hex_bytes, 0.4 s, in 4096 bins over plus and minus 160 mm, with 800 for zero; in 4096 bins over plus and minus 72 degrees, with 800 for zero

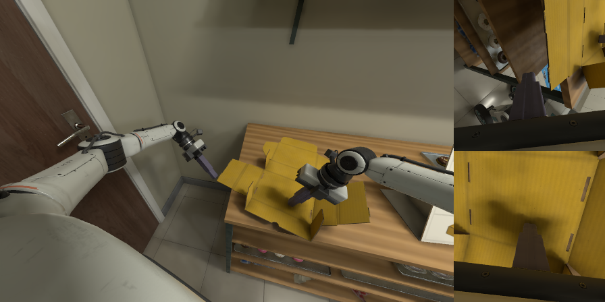R 237 503 296, -27 95 14, 83 31 -46, 0. L -58 535 447, 61 67 -41, 60 -74 -31, 0. Base. Head 28 41. Camera 1341, 0 66 75, 100 0 0

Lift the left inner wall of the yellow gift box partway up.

7FE80C84D800800800FF380C9268AD7ED7F5801FFA800800800800800
